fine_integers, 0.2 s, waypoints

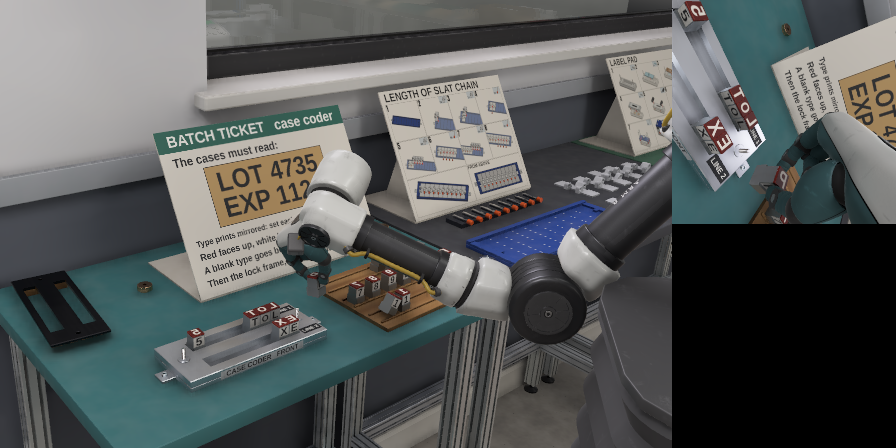R 530 -311 103, -27 -34 -90, 90 -42 -11, 6, tips 16 32 123, 16 60 125, 7 45 63, -11 42 56, -22 41 51. Base. Camera 335 744 637, 14 -91 -38, -98 -17 5
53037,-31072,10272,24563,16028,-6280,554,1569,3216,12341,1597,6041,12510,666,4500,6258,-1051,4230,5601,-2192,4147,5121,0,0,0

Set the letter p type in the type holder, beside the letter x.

56711,-26757,10083,25948,14537,-6641,0,1732,4982,11720,1867,4258,11810,662,4501,6248,-1075,4257,5562,-2152,4143,5121,-4,-9,4
